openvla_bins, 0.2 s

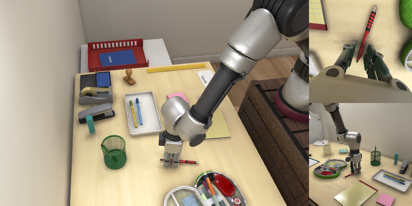R 61 201 937, -3 70 72, -8 71 -69, 31. Camera 833, 3 -69 -72

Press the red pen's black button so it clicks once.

130 129 128 128 128 128 71
